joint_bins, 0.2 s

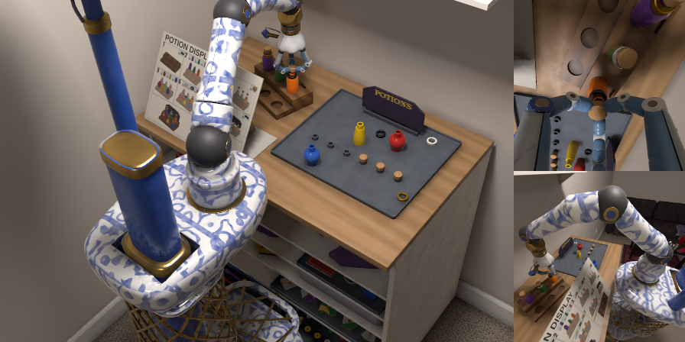R joints -27 47 -17 75 14 60 26, 602 167 134, 1 1 -100, 95 -31 1, 19, tips 0 -19 132, 13 8 132, -16 9 132. Torso joints 587. Base. Camera -722 -920 1409, 50 49 -71, 64 -76 -7

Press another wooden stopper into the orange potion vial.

128 129 128 129 128 126 128 8 128 128 128 128 128 128 128 128 128 128 128 128 128
